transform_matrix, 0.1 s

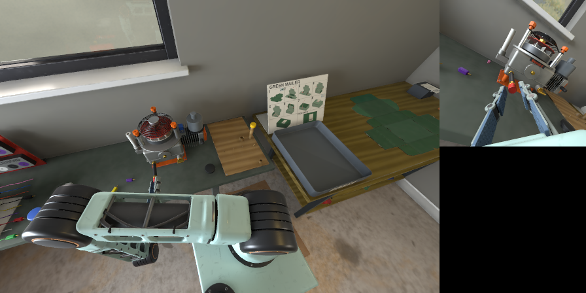R 384 294 849, 98 -16 -13, -2 -70 71, 34. Base. Camera -10 111 1539, 57 -20 -79, -33 -94 0
matrix: 0.203 -0.022 0.979 0.384 0.696 -0.700 -0.160 0.294 0.689 0.714 -0.127 0.849; gripper: 0.034
base: 0.000 0.000 0.000

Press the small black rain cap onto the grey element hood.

matrix: 0.203 -0.022 0.979 0.383 0.696 -0.700 -0.160 0.294 0.689 0.714 -0.127 0.849
